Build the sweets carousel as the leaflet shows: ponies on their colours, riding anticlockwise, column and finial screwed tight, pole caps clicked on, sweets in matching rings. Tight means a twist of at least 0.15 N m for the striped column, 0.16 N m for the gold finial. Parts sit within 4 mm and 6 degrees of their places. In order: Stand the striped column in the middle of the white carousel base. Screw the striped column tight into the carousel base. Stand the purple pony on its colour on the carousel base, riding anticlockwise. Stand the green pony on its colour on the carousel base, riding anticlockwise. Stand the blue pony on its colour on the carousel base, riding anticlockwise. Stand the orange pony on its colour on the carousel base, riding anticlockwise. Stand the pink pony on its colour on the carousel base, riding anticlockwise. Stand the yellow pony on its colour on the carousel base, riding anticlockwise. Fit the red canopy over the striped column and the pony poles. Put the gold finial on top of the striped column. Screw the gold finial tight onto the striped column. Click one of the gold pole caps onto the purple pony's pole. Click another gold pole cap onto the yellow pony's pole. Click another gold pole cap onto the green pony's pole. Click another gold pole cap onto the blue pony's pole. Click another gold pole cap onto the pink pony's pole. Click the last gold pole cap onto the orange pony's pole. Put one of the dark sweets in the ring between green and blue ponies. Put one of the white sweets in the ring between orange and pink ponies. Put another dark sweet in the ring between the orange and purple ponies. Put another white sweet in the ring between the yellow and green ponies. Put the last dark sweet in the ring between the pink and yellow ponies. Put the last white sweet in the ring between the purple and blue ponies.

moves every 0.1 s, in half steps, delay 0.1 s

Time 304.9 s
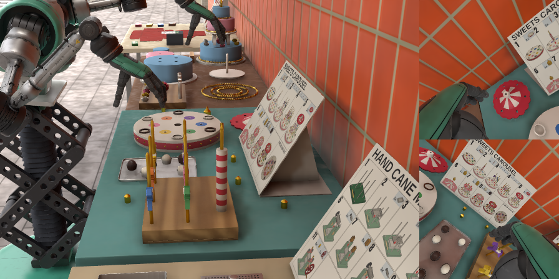C522 R454597558500600500599500511096t515488623i521606624m504606625r487607622l472604602e366601551 L496577671501600499401501489096t515512623i521394624m504394625r487393622l472396602e426548740

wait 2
Ri501500500r500489501l500498501
Ri502500500m501500500r500458494l502476507
Rm502500500r502436467l506446496
Rm502500500r503448447l507438468
Ri501500500r502476454l504461454
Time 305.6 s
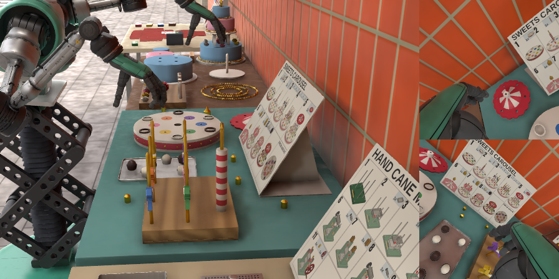C522 R454597558500600500599500511096t515488623i523605624m505606625r488565615l474579609e366601551 L496577671501600499401501489096t515512623i521394624m504394625r487393622l472396602e426548740

Rr501496475l502487462
Rr500500493l500501484
Ri500498501r500500497l501500495
R509496490500504500500t500506501i500491501m500494500l501500497 L497502514
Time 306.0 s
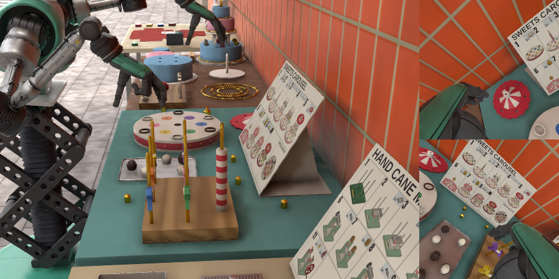C522 R454597558500600500599500511096t515488623i524605624m506606625r490540569l478539563e366601551 L496577671501600499401501489096t515512623i521394624m504394625r487393622l472396602e426548740

R524492474500510500500t500511501i500486501m500488500r500500499 L495508535500504500500
R545484452500516500500t500511501i500488500m500488500l500500499 L494516566500506500500
R563478434500524500500t500512500i500490499m500488500 L489522592500508500500
R573474423500528500500t500513500i500489500m500488500 L488524608500510500500
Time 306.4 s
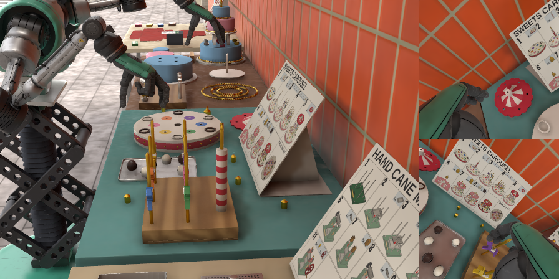C522 R457596554499600500600501507085t515496624i524594626m506598625r490540566l479539560e369598549 L496578675501600500400501490096t515512623i521394624m504394625r487393622l472396602e424550746

R578474419499530498500t500513500i500489500m500488500 L486526610499510503500
R578474419499530498500t500511500i500494500m500489500 L486524610499510503500
R578474418499530498500t500504500i500496500m500495500 L486526610501510502500
R576476419499530498500t500503500m500496500 L486524610501510502500
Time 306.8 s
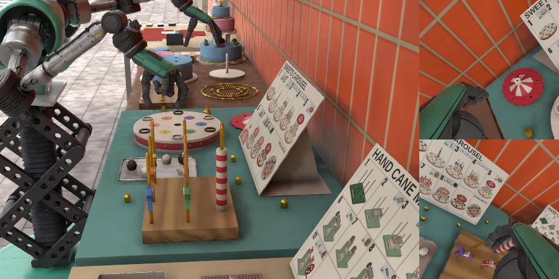C522 R474591537499600501599501486054t515512624i523580625m506582625r490540566l479539560e378584543 L493583699500600499400500498096t515512623i521394624m504394625r487393622l472396602e415554765

R573476421499528498500t500503500i500497500r500500499 L487524606501508502500
R569476418499528498500t500501500i500499500e532318504 L488522603500508500500
R571470413497532497500t500505500i500497500m500497500e557328532 L487524601500510500500
R579478420497530497500t499500500i500501500m501500500e595382555 L488520592500508500500
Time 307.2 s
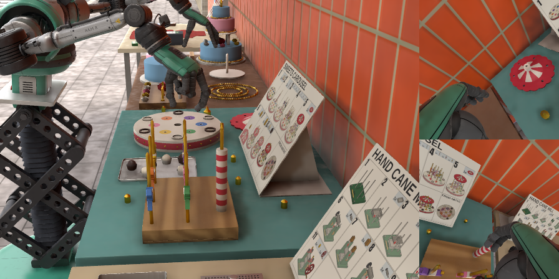C522 R487587523498600501595502469048t515515624i523578625m506578625r490540566l479539560e384554541 L491587718500600500400500503096t515512623i521394624m504394625r487393622l472396602e403558778

R579492425498530496500t500499500i500501500m500501500e615442564 L493518569501506502500
R566512441498524496500t500498500e603486556 L498508540
R542528467498518496500e564506533 L500504515
R518530486498512496500e526508510
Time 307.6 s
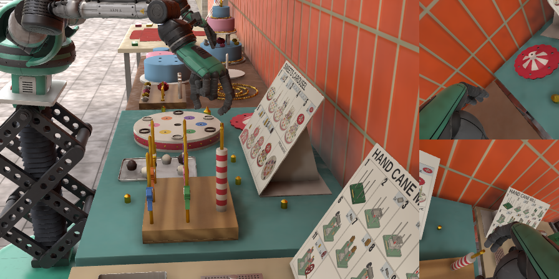C522 R502584506499600500586501449048t515515624i523578625m506578625r490540566l478539560e405538552 L489592735500600500400500509096t515512623i521394624m504394625r487393622l472396602e395560784

R502518495
hold
hold
hold
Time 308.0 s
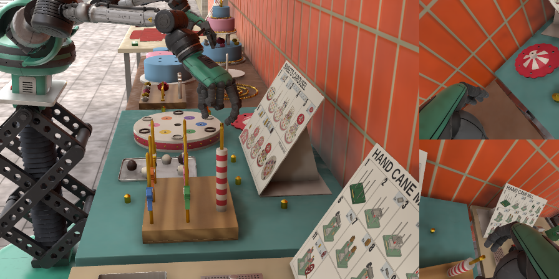C522 R505588504500600500583500445048t515515624i523578625m506579625r490540566l479539560e408539554 L489592736500600500400500509096t515512623i521394624m504394625r487393622l472396602e394560784

R506520498t500503500i500498500m500498500
R509538496t500505500i500495500m500495500
R509554496t500505500
R509558496t500505500i500495500m500495500
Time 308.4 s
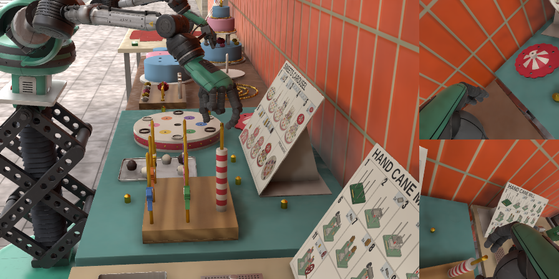C522 R505591504500600500583500445046t515516624i523577625m506578625r490540566l479539560e409541554 L489592736500600500400500509096t515512623i521394624m504394625r487393622l472396602e395560784

R506562498t500504500i500495500m500495500
R502560499t500504500i500495500m500495500
R497550499t500504500i500495500m500495500
R498536501t500504500i500495500m500495500
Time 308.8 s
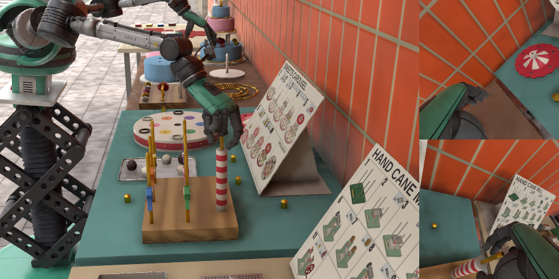C522 R507604504500600500583500445033t515522624i523570625m506570625r490540566l479539560e411545554 L489592736500600500400500509096t515512623i521394624m504394625r487393622l472396602e395560784

R500518500t500504500i500495500m500495500
Rt500505500i500495500m500495500
Rt500505500i500495500m500495500
Rt500505500i500495500m500495500
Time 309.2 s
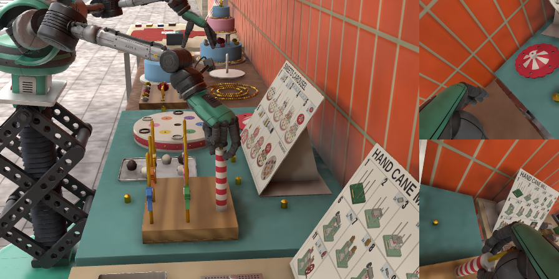C522 R507609503500600500583500445022t515527625i524564625m506564625r490540566l479539560e411547554 L489592736500600500400500509096t515512623i521394624m504394625r487393622l472396602e395560784

Rt500503499i500498499m500498499
Rt501511496i499496498m500496497r500501499l500501498
Rt502519494i499493497m500493496r500500497l501500497
R500488500t502521493i499491497m500491496l501501497
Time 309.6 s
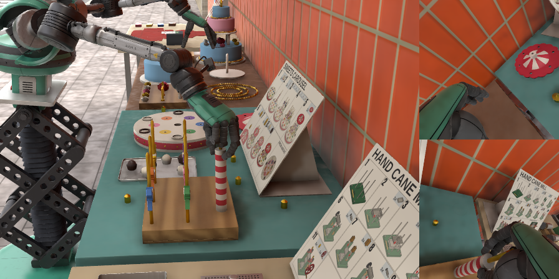C522 R507609503500600500583500445020t515528625i524562625m506562626r490540566l478539560e411547554 L489592736500600500400500509096t515512623i521394624m504394625r487393622l472396602e395560784

R500468500t501519494r500500497l501501497
R500448500i498490497m500490496r500500497
R498436501500498500500l500500498
R496434506500492500500r500500497l500500498
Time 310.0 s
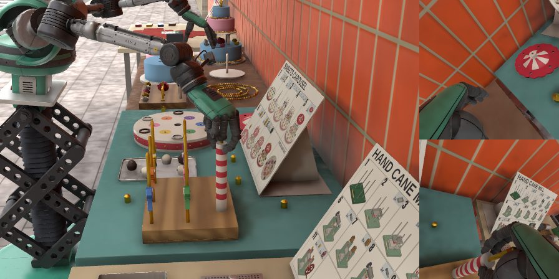C522 R507605503500600500583500445017t515530624i524562625m506563625r490540562l479540556e411546554 L489592736500600500400500509096t515512623i521394624m504394625r487393622l472396602e395560784

R495438513500484500500
R491452530501478502500t502519494r500501497l500501498
R486468554501472502500
R480482576500468500500
